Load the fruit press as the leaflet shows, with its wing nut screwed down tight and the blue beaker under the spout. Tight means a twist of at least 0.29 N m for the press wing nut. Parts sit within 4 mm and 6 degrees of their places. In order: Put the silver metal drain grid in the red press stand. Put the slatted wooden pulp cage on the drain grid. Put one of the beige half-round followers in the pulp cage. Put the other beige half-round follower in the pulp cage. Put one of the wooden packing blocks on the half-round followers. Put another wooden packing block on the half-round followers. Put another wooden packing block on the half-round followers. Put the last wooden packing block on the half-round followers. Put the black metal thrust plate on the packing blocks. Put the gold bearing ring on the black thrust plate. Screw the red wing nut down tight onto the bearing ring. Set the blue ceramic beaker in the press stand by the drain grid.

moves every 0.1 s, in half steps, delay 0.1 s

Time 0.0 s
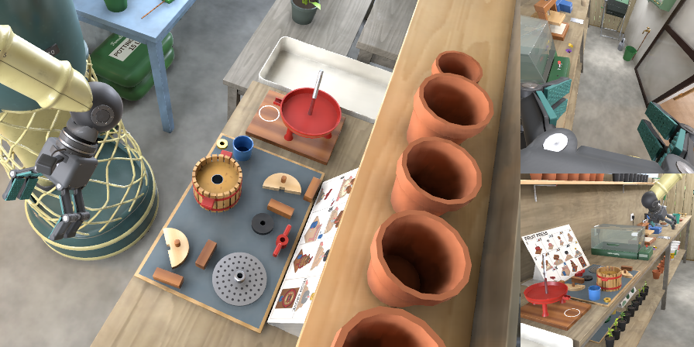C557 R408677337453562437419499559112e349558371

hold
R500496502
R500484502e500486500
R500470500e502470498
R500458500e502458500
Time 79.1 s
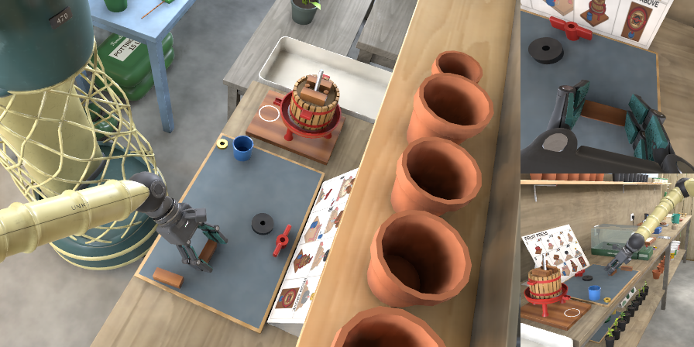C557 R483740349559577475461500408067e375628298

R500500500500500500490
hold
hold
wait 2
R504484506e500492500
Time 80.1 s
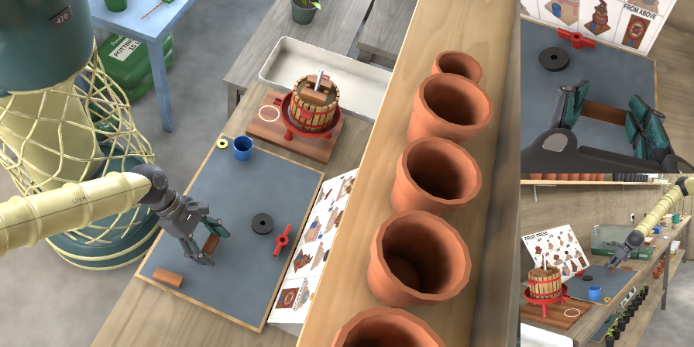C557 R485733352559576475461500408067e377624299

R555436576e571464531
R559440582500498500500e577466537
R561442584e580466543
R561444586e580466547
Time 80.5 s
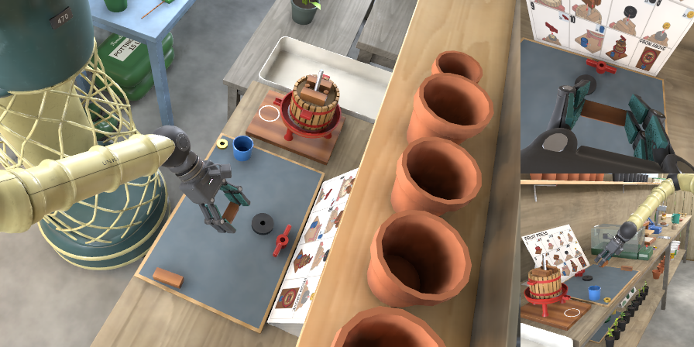C557 R497720368559577475461500408067e392616306

R563442586e578466551
R563442586e576464555
R561444586502498500500e572468557
R561444586e568470559
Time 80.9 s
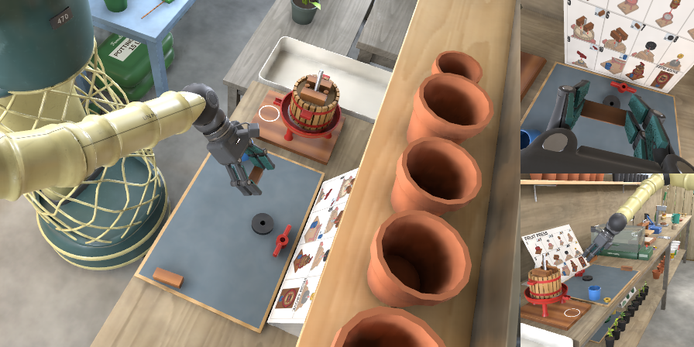C557 R511707387559577475461499408067e410609317

R561442586e566472563
R561444586e564474564
R561444586500498498500e561472568
R561442584e557474570
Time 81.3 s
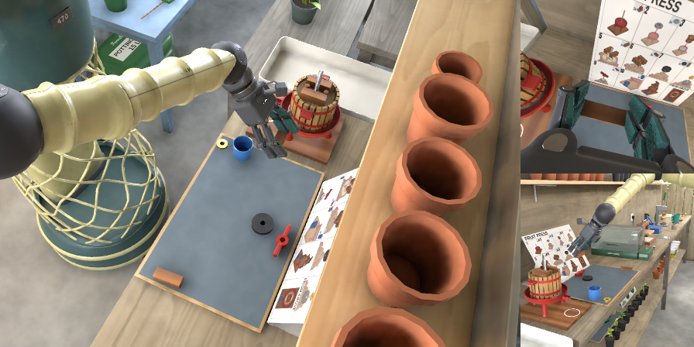C557 R524695406559577476462500407067e425602331

R559446584e553478570
R559450584500498500500e553482574
R561454584e551486574
R559462582e549494574
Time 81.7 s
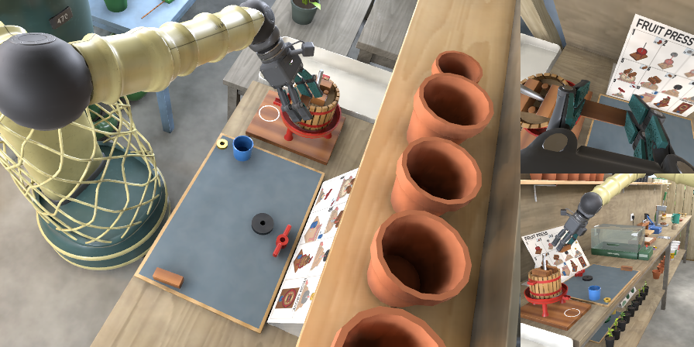C557 R537683424559577476463500407067e437597347

R557470580e545496574
R553480576e543502574
R549488570e538508565
R536498553e528512549
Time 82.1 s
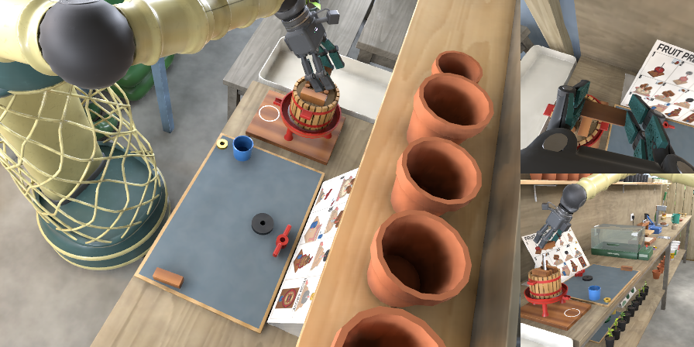C557 R550677442559577476463500407067e448596364

R523502533500498498500e519510533
R511502514
hold
hold
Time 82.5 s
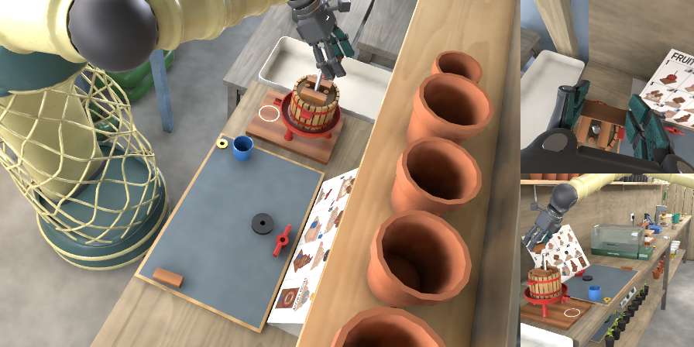C557 R556676450560577476464500407067e452598372

hold
hold
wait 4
R500512502
R498526502
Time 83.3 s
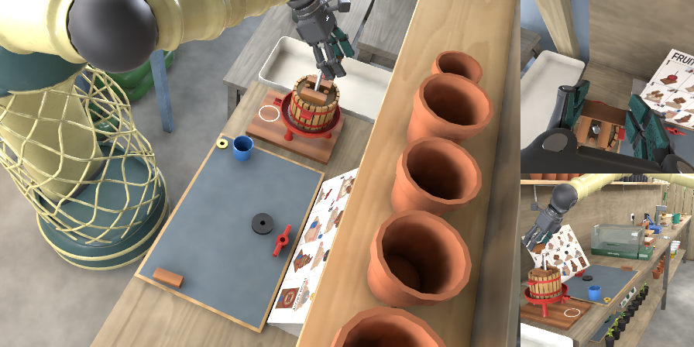C557 R556677450560577477464500407067e452598372

R498538502e508520504
R498544502e508528500
R498544502e508526502
R496540504e510522508
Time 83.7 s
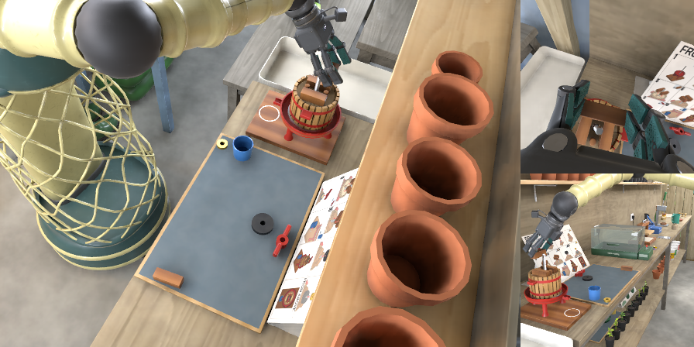C557 R556684451560577477464500407067e454602372

R494536504498500500500e506518504
R494528504e506516504
R496522502
R498516500
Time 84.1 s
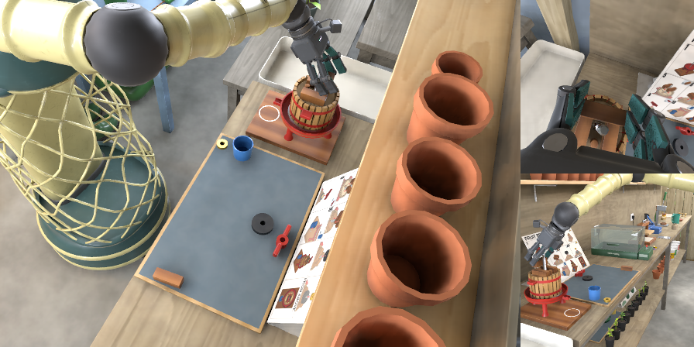C557 R555692451560576476464499407067e455606373

R500510500
hold
hold
hold
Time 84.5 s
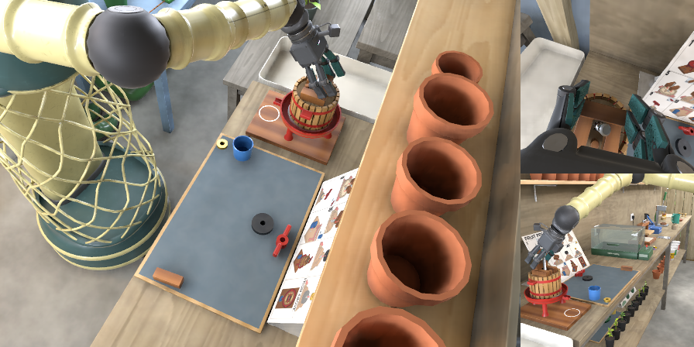C557 R555695451560576476464499407067e455607374

hold
hold
hold
R500500500500500500519
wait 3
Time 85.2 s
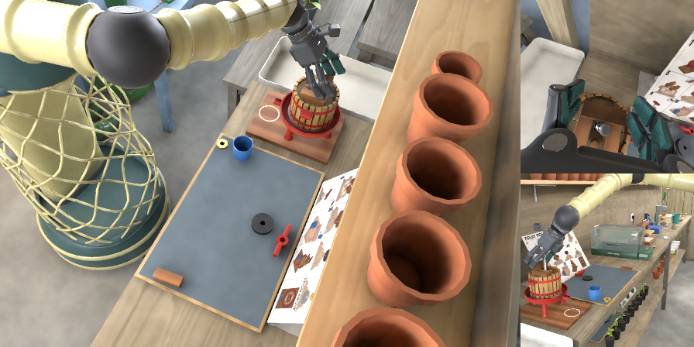C557 R555695451560576476464499407085e455607374

hold
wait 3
R496480502
R490458502500502500500e490476492
R480434497500504500500e485464485
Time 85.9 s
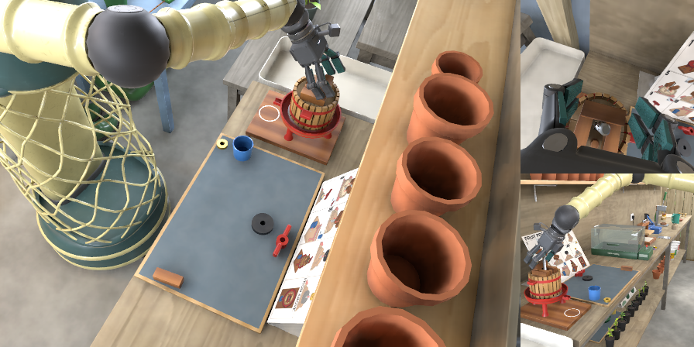C557 R555693451560576476464499407086e455606374

R468418489500508500500e479450481
R451422466500516500500e469444469
R436442446500524500500e464450459
R429480425500530502500e466468455
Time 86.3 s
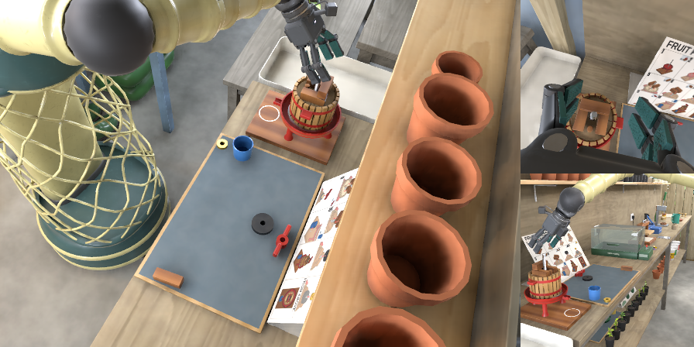C557 R548678448559576473458500409086e450596369

R427514411500534502500e468486451
R429538407500536502500e472506449
R431550407500536502500e476516451
R433554405498536502500e478522453
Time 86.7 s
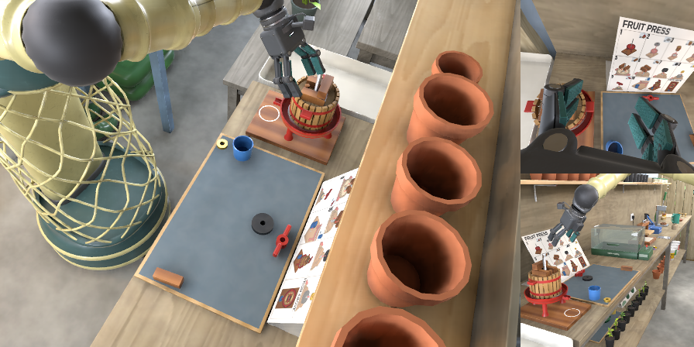C557 R532678430550577460438500422086e443593358

R433556407498536502500e476522453
R431558407500536502500e474524453
R431556407500538502500e472528451
R431556407500538502500e470530451
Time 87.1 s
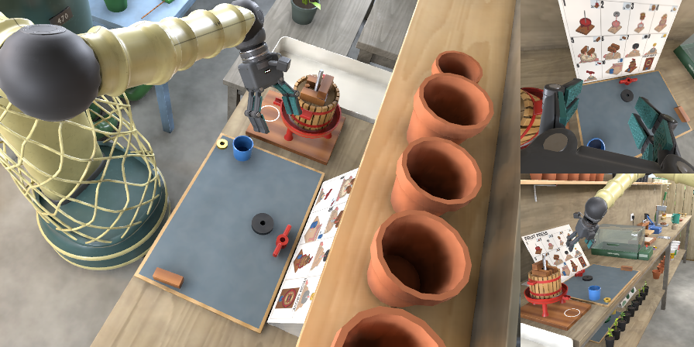C557 R517690410538577449419500441086e437597347

R431556407498536502500e466532447
R431556407498536502500e466532451
R431556407500536500500e460532448
R429556409500536500500e456536446
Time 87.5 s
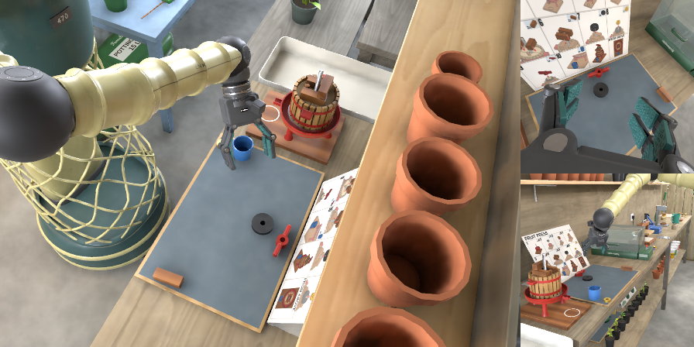C557 R502702390523577440407500464086e429604335

R429556409500536502500e456534450
R431554409500536502500e454534452
R433552409500534502500e448536450
R433550413500532500500e448536454
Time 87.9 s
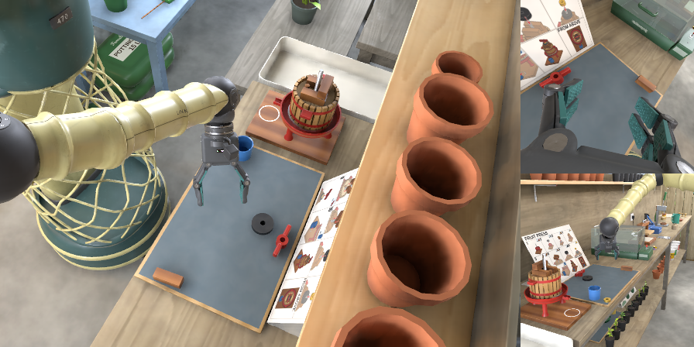C557 R487714369506577437400500491086e419612324

R433548415498532500500e446530456
R435544418500530502500e445526460
R439538420500526502500e443522462
R443532426500524500500e441520464
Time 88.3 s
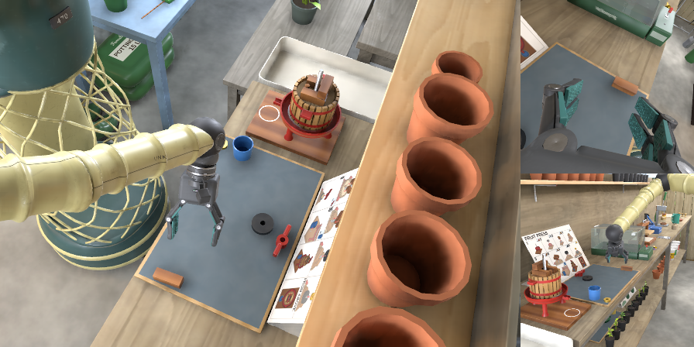C557 R473725351490577437401499515086e406618313

R445528432500520500500e443518468
R458520448498514500500e457510476
R473510467498508500500e471504485
R487504485500504500500
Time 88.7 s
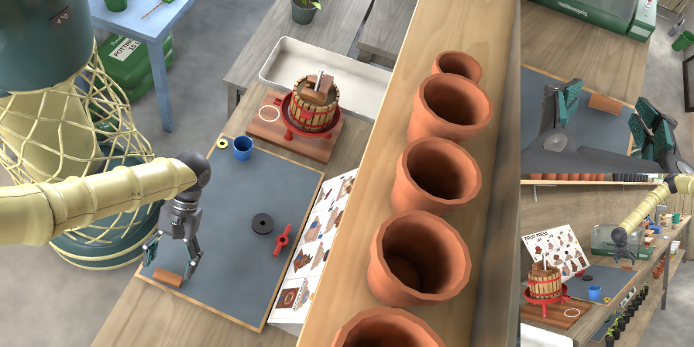C557 R462731337482577440404499528086e394622306

hold
hold
hold
hold
hold
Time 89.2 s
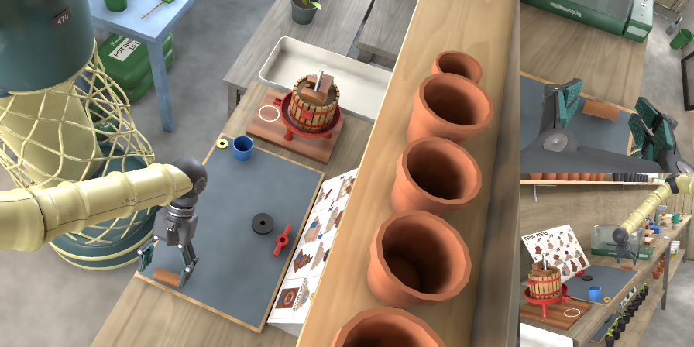C557 R459732334480577440405500531086e392622305

hold
R500510496
R500520492
R500526492
R500528494
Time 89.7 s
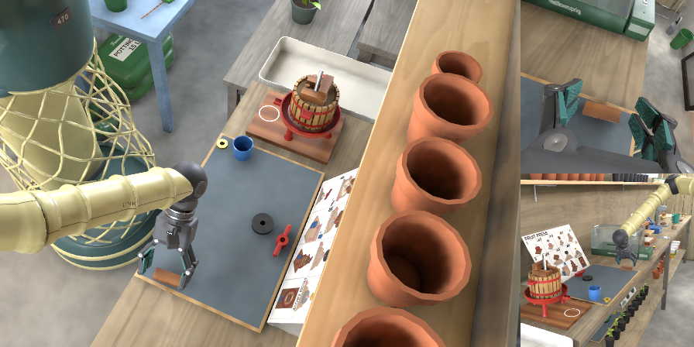C557 R459734333480577440405500531086e392623305

R500524496e506518502
R500518500e502518500
R500510500
hold
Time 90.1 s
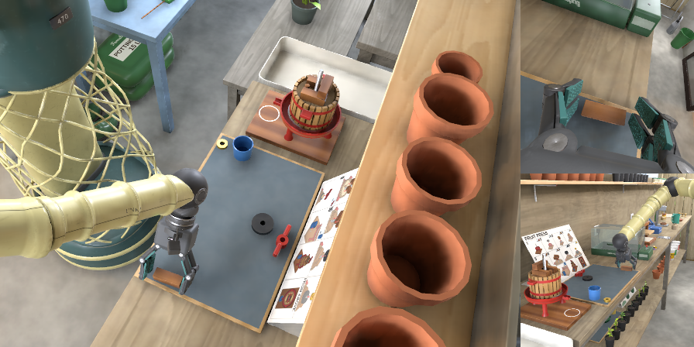C557 R459740332480577440405500531086e394626306

hold
R500498502
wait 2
R500500502500500500460
R500500502500500500460
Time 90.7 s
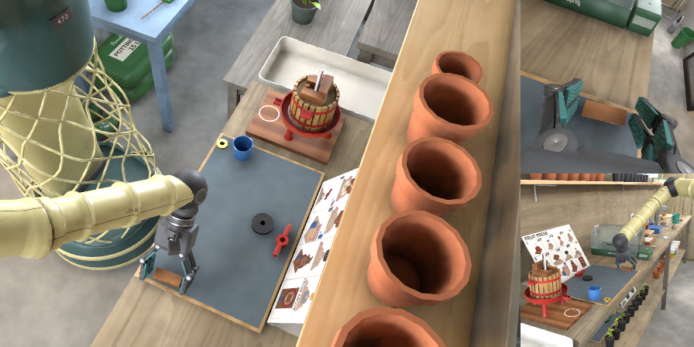C557 R460740332480577440405500531086e393627306

R500498500500500500460
R500498500500500500490
R500500500500500500490
R500500502500500500490
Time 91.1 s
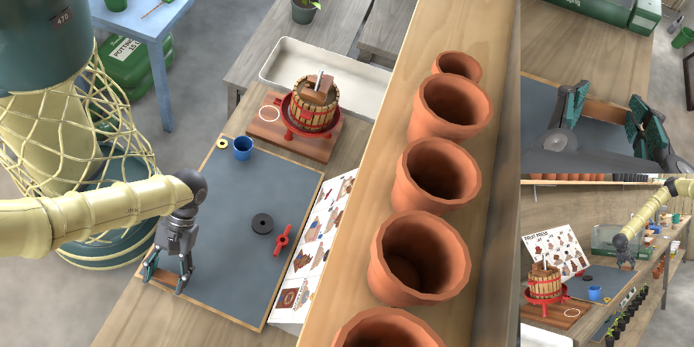C557 R459740332480578440405500531067e393626306

hold
hold
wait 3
R504484506500498500500
R507466518500494500500
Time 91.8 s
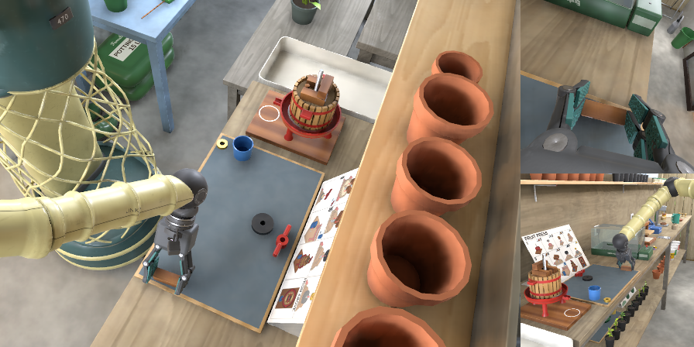C557 R460739332480578440405500531067e393626306

R518450541500486500500e516472511
R528444563500478500500e527472517
R537442581500474500500e539468523
R541446594500470502500e551468532
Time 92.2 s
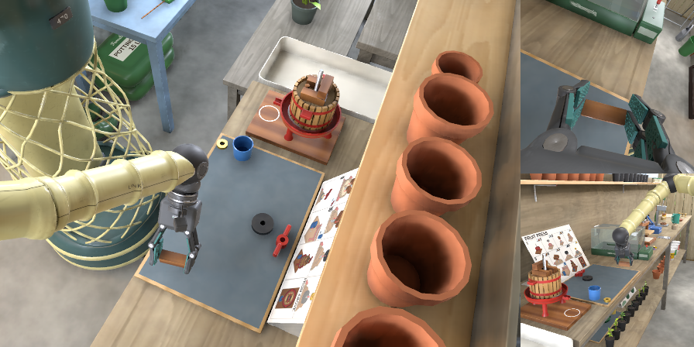C557 R463730340487578438402500521067e396620307

R542448600500468502500e557468538
R544452602500466500500e558468542
R544454602500466500500e558470544
R546452604500466500500e556470544
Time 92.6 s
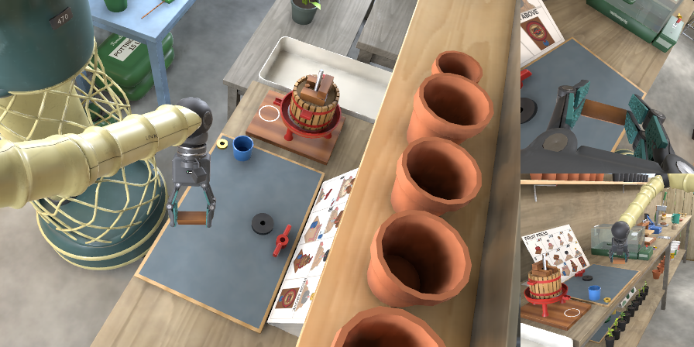C557 R474717364504577437400499493067e408613316

R546452604500466500500e556468550
R544454604502466500500e552466552
R544454604502464500500e548468552
R544452604500464498500e546470552
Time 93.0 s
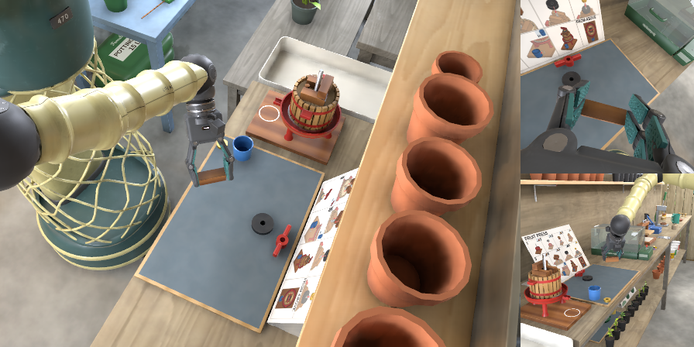C557 R484707387520577440405499467067e421606327

R544452604500466498500e544470554
R544452604502466500500e540470554
R546452604502464500500e536470553
R546454602502464500500e534472553
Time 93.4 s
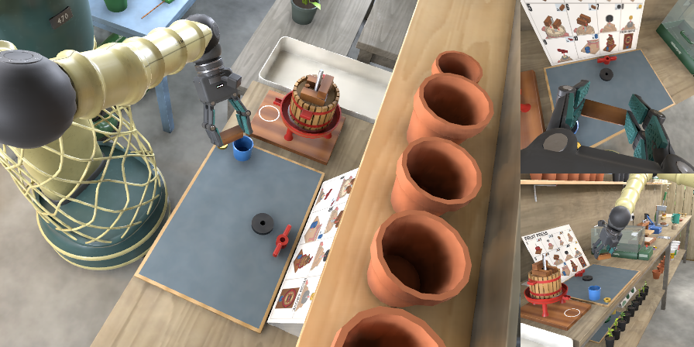C557 R493696410535578447417499444067e431599339

R548458598500466498500e534480553
R554464596500468498500e532484549
R563474588502468500500e530490549
R569480581502470500500e528496545
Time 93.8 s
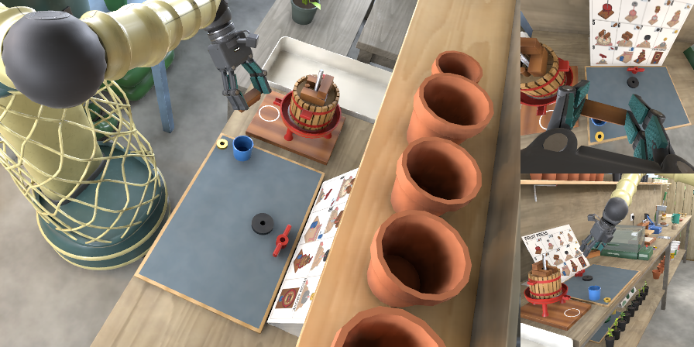C557 R505688432547577458434499425067e439594351

R575490573502472498500e528506543
R580498563502474498500e528514541
R584506553502478498500e527520535
R584514545502480498500e527524535
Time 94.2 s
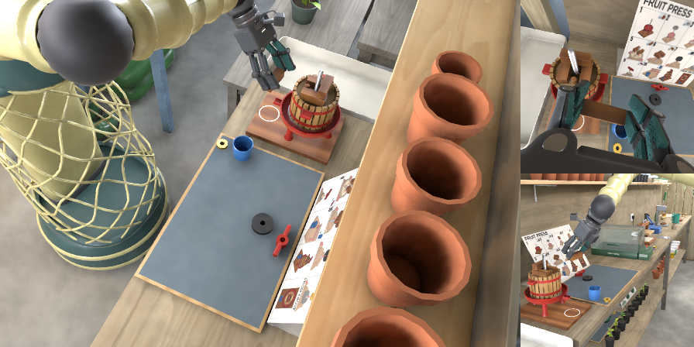C557 R521686447554578468451499413067e446595362

R581520535500482498500e525528533
R577520527500486498500e523530529
R559518518502490498500e517526521
R540512511500492498500e510516512
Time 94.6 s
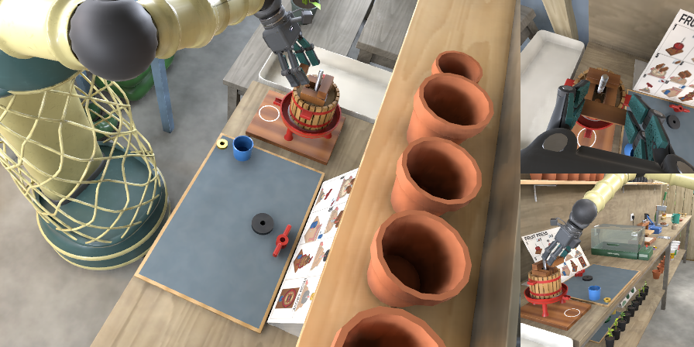C557 R539690455558578475461499408067e452601370

R520506503
hold
R500500498502500500500
hold
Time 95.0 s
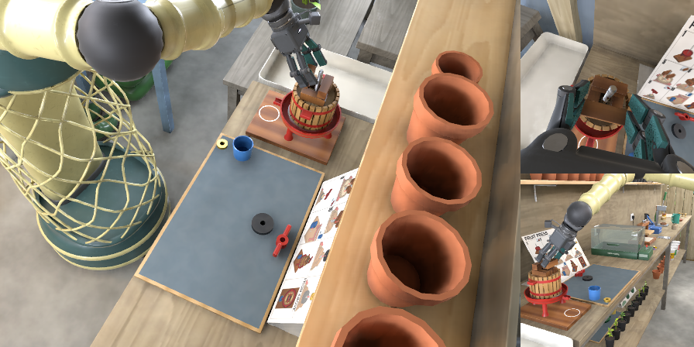C557 R542691456559577477464500407067e454603372

hold
hold
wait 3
R508506496
R514512493
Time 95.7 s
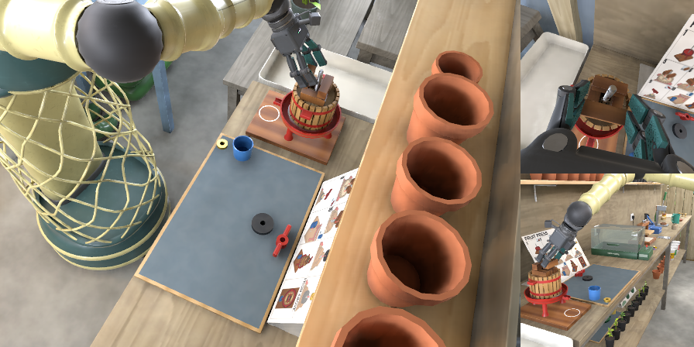C557 R543691456559578477464500407067e453603372

R512514494
R508514496
R504508498
hold
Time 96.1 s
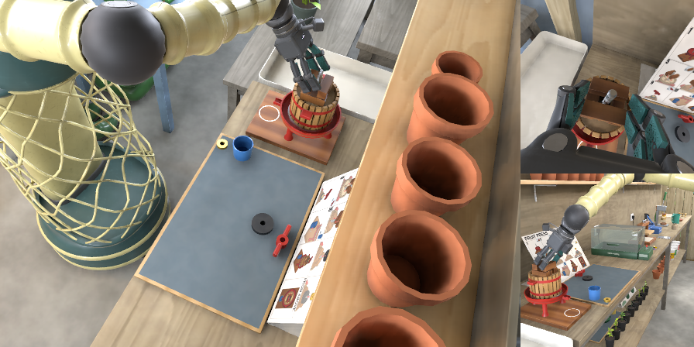C557 R545695455559578477464500407067e454605372

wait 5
R500500502498500500513
hold
hold
hold
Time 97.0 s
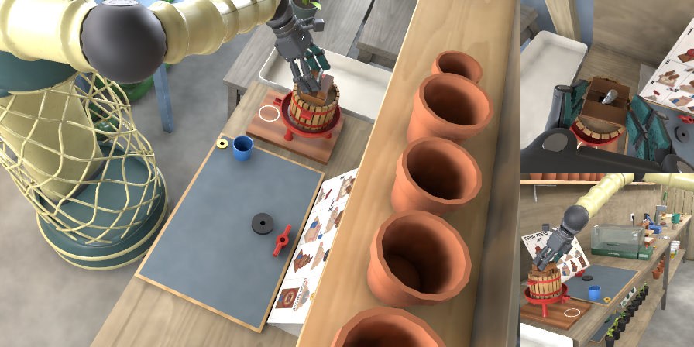C557 R545695455559577477464499407078e454604373

hold
hold
R500500500
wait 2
R490484502e494494490
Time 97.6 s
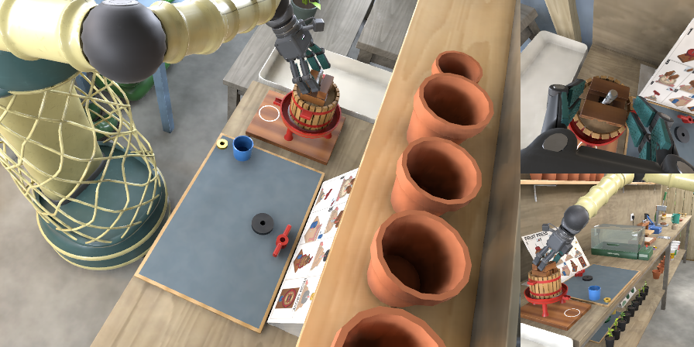C557 R545695455559577477464499407080e454604373

R476468503500498500500e489482484
R454456492500496500500e477466469
R433458475500494500500e466462451
R426488449500492498500e457476430
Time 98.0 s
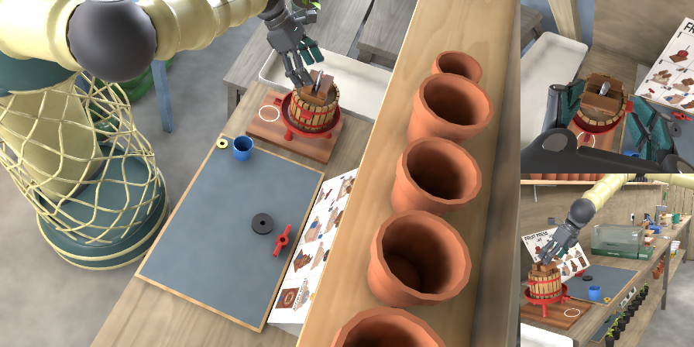C557 R538688454560577478466499406080e452601369

R429528427500490498500e451500414
R439556416500490500500e451520412
R447568412500490502500e451530414
R449574414500490500500e451534420
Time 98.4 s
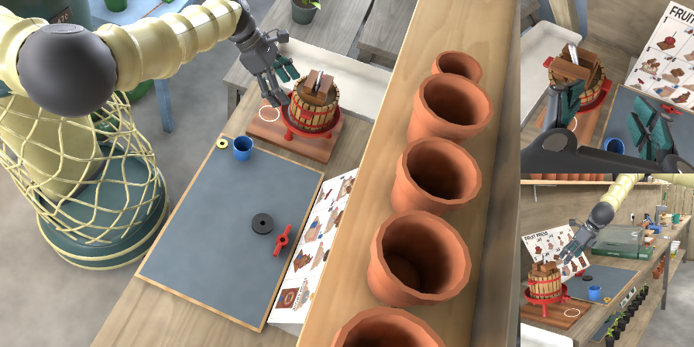C557 R523694438562576483473500404080e442599352

R449576416500490500500e447538420
R453574414500490500500e443542422
R461570410500490500500e441540428
R471566409500490500500e440536436
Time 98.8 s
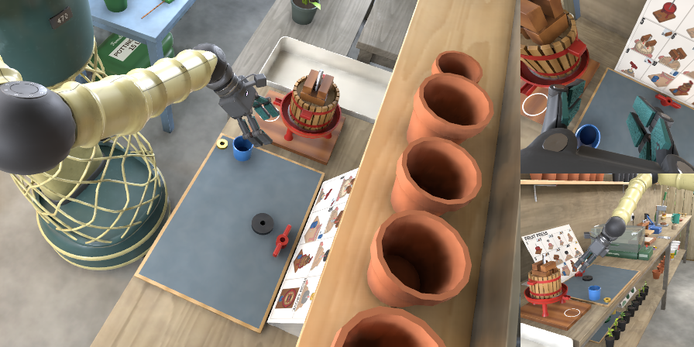C557 R513711419564576488481500402080e430608335

R479562409500492500500e438534438
R489554408500492500500e442530448
R499548408500492500500e444522452
R507544408500494500500e449522460
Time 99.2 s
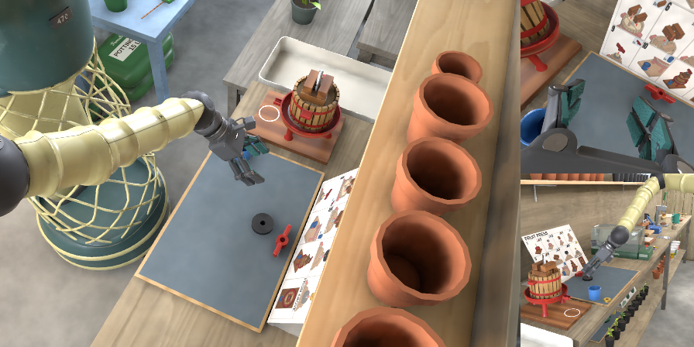C557 R509723399564576492488500401080e416615321

R515540411498494500500
R521532415
R523526423500496500500
R520518441
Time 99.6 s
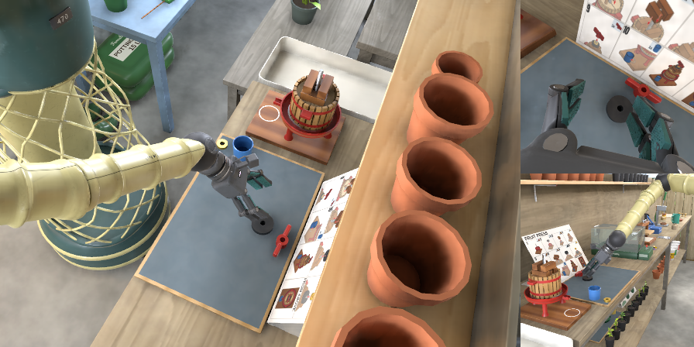C557 R513732380565576494492500400080e407618314

R515512461500498500500
R509504480
hold
hold
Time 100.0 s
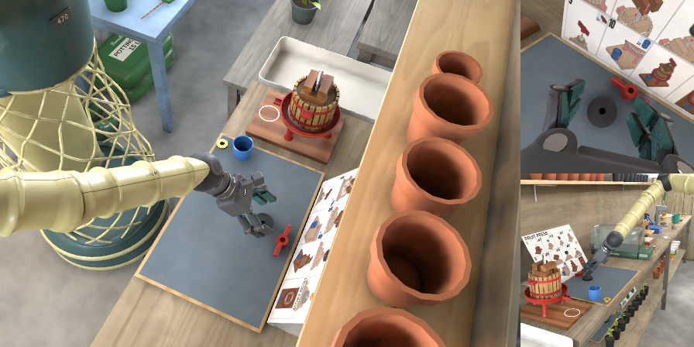C557 R516734372565576496493500400080e405618313

hold
hold
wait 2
R506514502500500500496e504520500
R512528502
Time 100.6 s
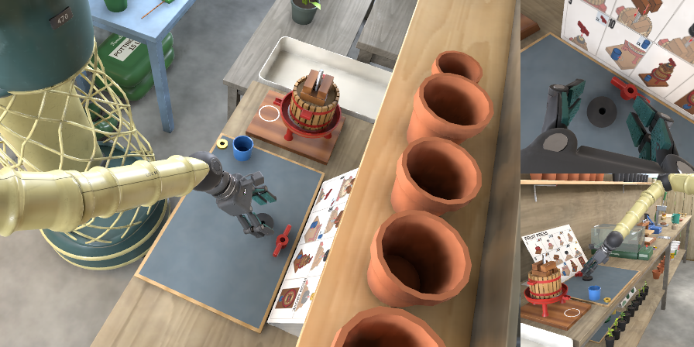C557 R516734372565576496493500400080e405618313

R510534502
R504526502
R500514502
hold
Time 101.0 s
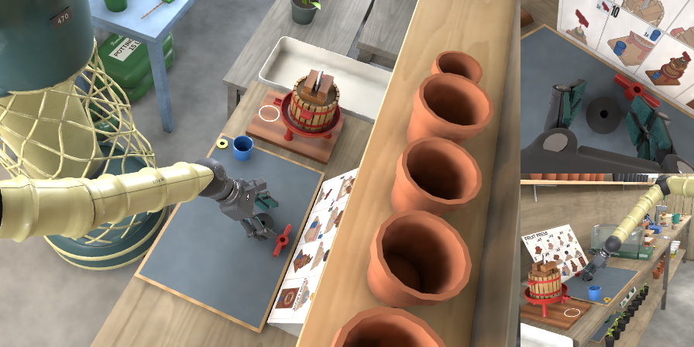C557 R518741372565576496493500400076e407624313

R500500500
hold
hold
hold
R500498502500500500460
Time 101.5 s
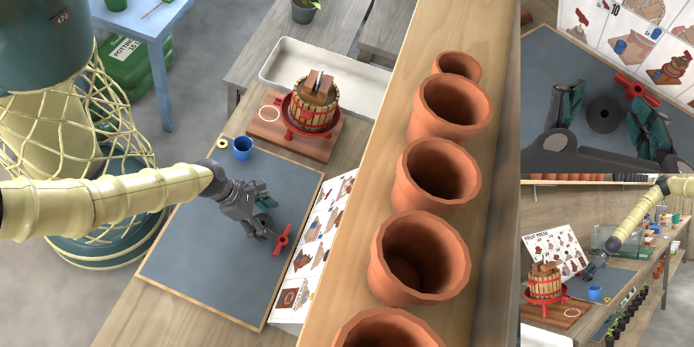C557 R518741372565576496493500400076e407625313

R500500502500500500460
R500500500500500500460
R500500502500500500460
R500500502500500500490
R500500502500500500490
R500500502500500500490
